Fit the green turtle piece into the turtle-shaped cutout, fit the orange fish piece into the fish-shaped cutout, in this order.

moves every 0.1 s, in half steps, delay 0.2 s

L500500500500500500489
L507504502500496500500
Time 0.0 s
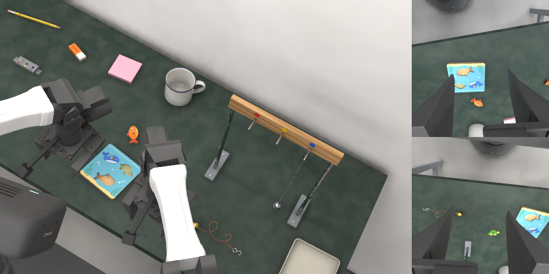C559 R511809372500600500413500549075 L458817409500600500413500549075

L519508507499488498488
L538518516497474497500
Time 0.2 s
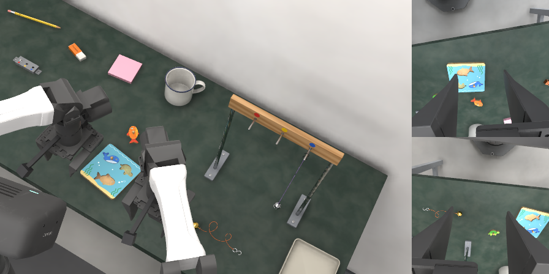C559 R511809372500600500413500549075 L459818409500600500413500549064

L562528525494460495488
L582540536492444494500
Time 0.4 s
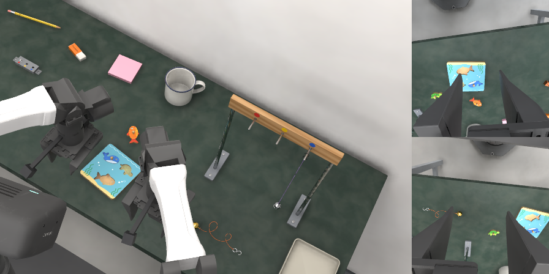C559 R511809372500600500413500549075 L462819410501600500409501542053

L599550544489432493489
L608556547488428495500
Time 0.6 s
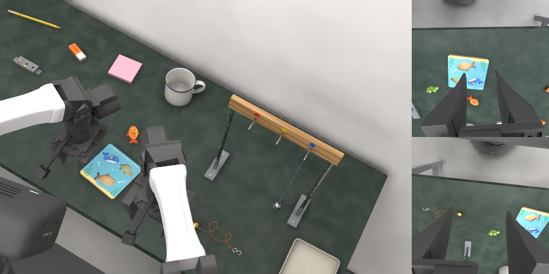C559 R511809372500600500413500549075 L469822413503600497403503526041

L618558546488426495500
L621560543486426496500
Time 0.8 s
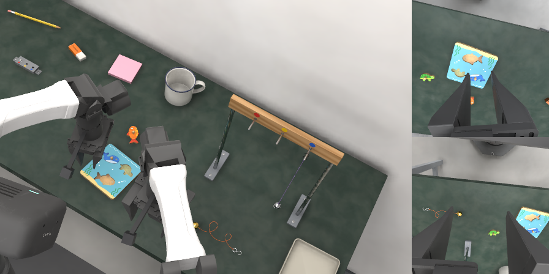C559 R511809372500600500413500549075 L479827418506600494400506502030

L622564539484428496500
L618568538485430498500
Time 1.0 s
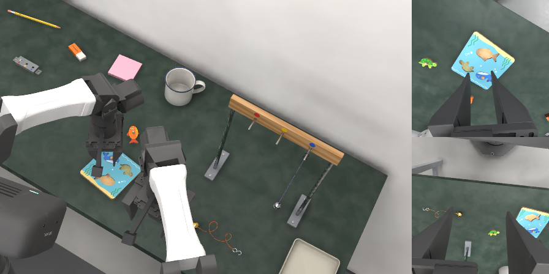C559 R511809372500600500413500549075 L491833422509599492403507478030

L612572539485432500500
L598574533485440500500
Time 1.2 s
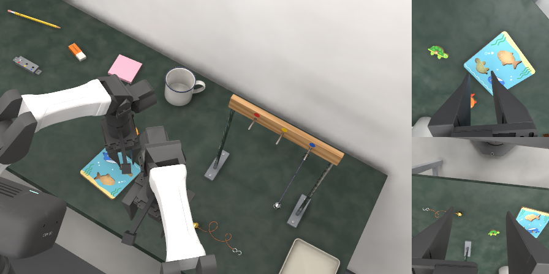C559 R511809372500600500413500549075 L502839425512599489410506456030

L578570525487452500500
L554558513492468500500
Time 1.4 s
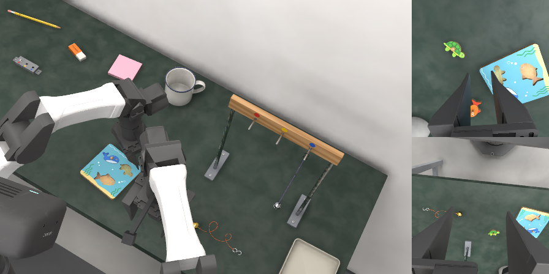C559 R511809372500600500413500549075 L511846429514598487421503438030

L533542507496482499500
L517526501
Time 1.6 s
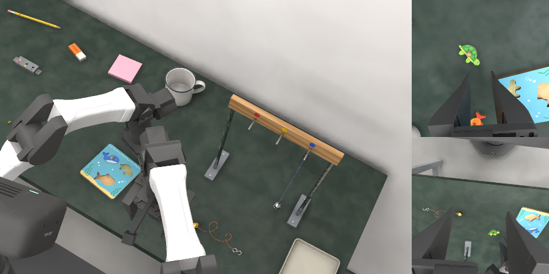C559 R511809372500600500413500549075 L517852430515598486429501429030

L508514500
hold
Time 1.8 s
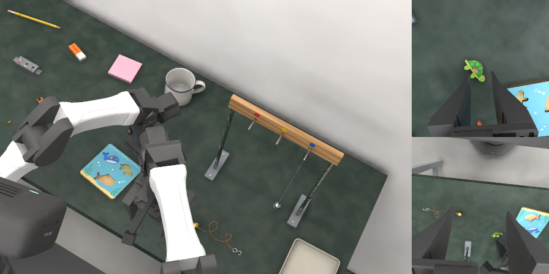C559 R511809372500600500413500549075 L519855431516598486432501427030

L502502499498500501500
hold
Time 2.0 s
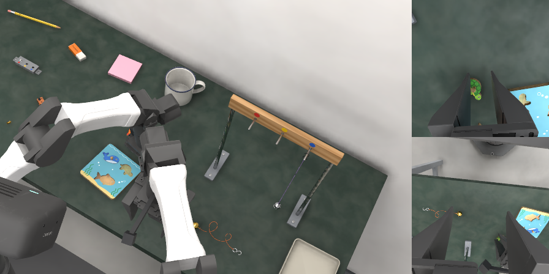C559 R511809372500600500413500549075 L519855431516598486432501427030

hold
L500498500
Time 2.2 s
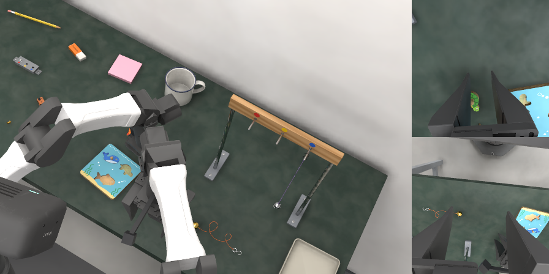C559 R511809372500600500413500549075 L519855431516598485432500427030

L497494503500498500500
L493490511498496501500
L485488527497492503500
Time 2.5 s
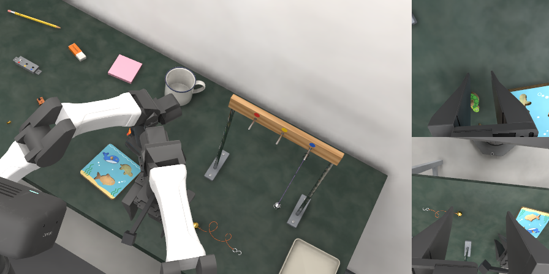C559 R511809372500600500413500549075 L519855431516598486432500427030

L479488548497488505500
L476496551496486507500
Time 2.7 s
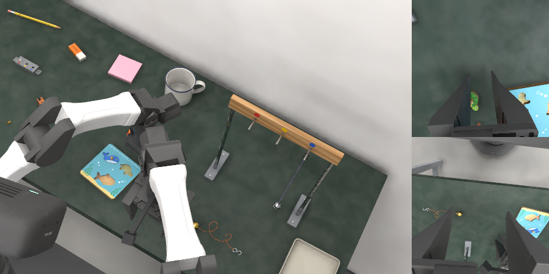C559 R511809372500600500413500549075 L518854433515598485434499425030

L476502547497488505500
L483506534497490505500
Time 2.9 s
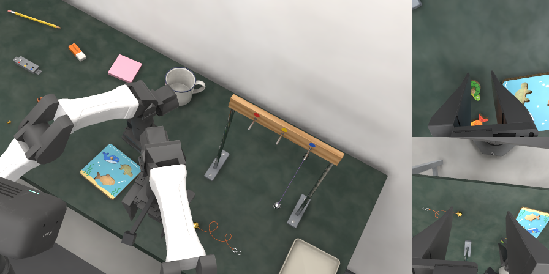C559 R511809372500600500413500549075 L516853438514598485437497422030

L490508524
hold
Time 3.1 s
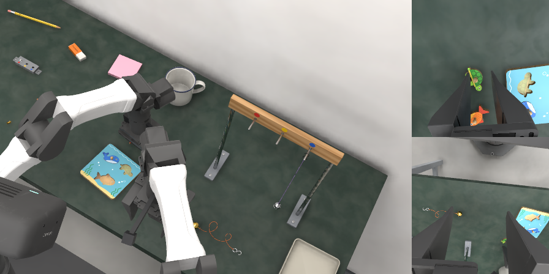C559 R511809372500600500413500549075 L514853442513598484440495420030

L497504505500498500500
hold
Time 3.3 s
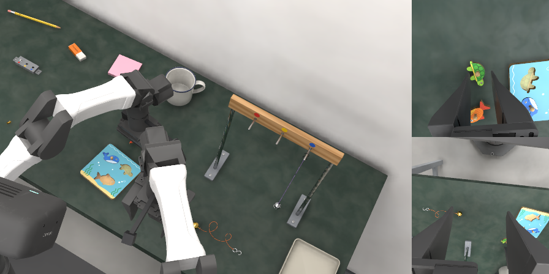C559 R511809372500600500413500549075 L513854443513598484441495420030

hold
L499506504
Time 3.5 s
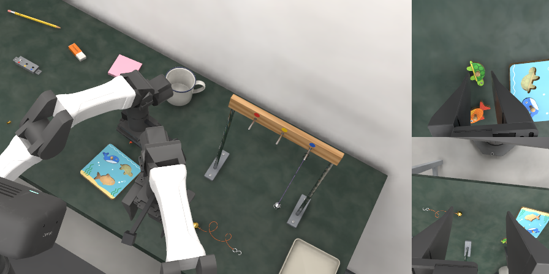C559 R511809372500600500413500549075 L513854443513598484441495419030

L498514509499498498500
L498520509
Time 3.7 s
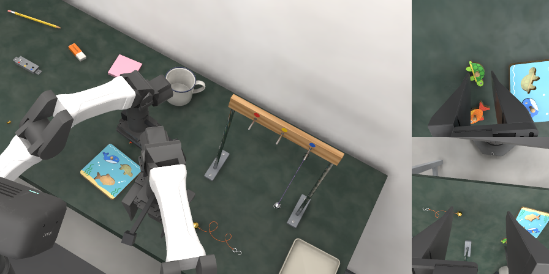C559 R511809372500600500413500549075 L513855443513598484441495419030

L498522509498498501500
L499520504498498501500
